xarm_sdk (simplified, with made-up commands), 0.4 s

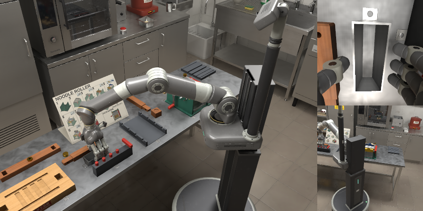R 753 56 908, -5 5 -100, -68 73 8, 69, tips 0 -48 176, 30 45 178, 0 45 178, -30 45 178. Base. Camera 458 1280 2115, -4 -81 -59, -100 4 1
arm.set_servo_cartesian([752.5, 56.3, 907.9, 175.7, -0.2, -137.3])
arm.set_gripper_position(388)
arm.move_thumb(0.0, -47.6, 175.9)
arm.move_index(30.3, 45.4, 178.2)
arm.move_middle(0.0, 45.2, 178.4)
arm.move_ring(-30.3, 45.1, 178.2)
base.move(0.0, 0.0, 0.0)

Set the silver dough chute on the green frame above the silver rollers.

arm.set_servo_cartesian([752.8, 56.5, 895.3, 175.3, 0.2, -137.3])
arm.set_gripper_position(389)
arm.move_thumb(0.0, -47.4, 176.1)
arm.move_index(30.3, 45.9, 178.3)
arm.move_middle(0.0, 45.6, 178.4)
arm.move_ring(-30.3, 45.7, 178.3)
